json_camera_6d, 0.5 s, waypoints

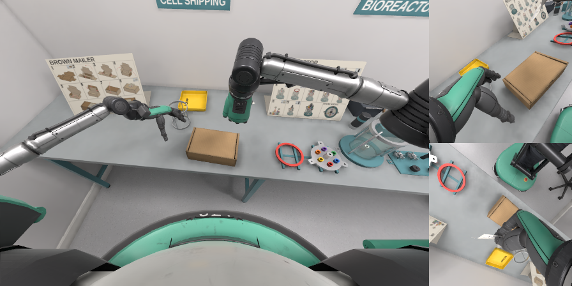R 92 -121 489, 13 -35 93, -10 93 36, 0, tips 15 39 124, 20 48 125, 5 49 124, -12 47 121, -28 49 109. L -166 -61 599, 31 64 71, -52 73 -44, 96, tips 15 11 123, 21 -103 125, 4 -105 126, -13 -106 122, -28 -102 104. Base. Head 0 54. Camera 625, 0 -56 -83
{"right": {"position": [0.092, -0.121, 0.489], "rotation": [0.987, 0.135, -0.083, -0.097, 0.928, 0.360], "gripper": 0.000, "thumb": [0.015, 0.039, 0.124], "index": [0.020, 0.048, 0.125], "middle": [0.005, 0.049, 0.124], "ring": [-0.012, 0.047, 0.121], "little": [-0.028, 0.049, 0.109]}, "left": {"position": [-0.166, -0.061, 0.599], "rotation": [0.797, 0.232, -0.558, -0.520, 0.734, -0.437], "gripper": 0.096, "thumb": [0.015, 0.011, 0.123], "index": [0.021, -0.103, 0.125], "middle": [0.004, -0.105, 0.126], "ring": [-0.013, -0.106, 0.122], "little": [-0.028, -0.102, 0.104]}, "base": [0.000, 0.000, 0.000], "head": [0.000, 0.948]}

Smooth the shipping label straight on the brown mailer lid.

{"right": {"position": [0.062, -0.097, 0.512], "rotation": [0.987, 0.135, -0.082, -0.096, 0.925, 0.368], "gripper": 0.000, "thumb": [0.018, 0.050, 0.121], "index": [0.020, 0.047, 0.124], "middle": [0.005, 0.043, 0.121], "ring": [-0.012, 0.048, 0.121], "little": [-0.028, 0.048, 0.109]}, "left": {"position": [-0.137, -0.071, 0.611], "rotation": [0.642, 0.536, -0.549, -0.758, 0.550, -0.350], "gripper": 0.096, "thumb": [0.015, 0.012, 0.123], "index": [0.021, -0.106, 0.124], "middle": [0.004, -0.106, 0.126], "ring": [-0.013, -0.107, 0.122], "little": [-0.028, -0.105, 0.102]}, "base": [0.000, 0.000, 0.000], "head": [-0.001, 0.948]}
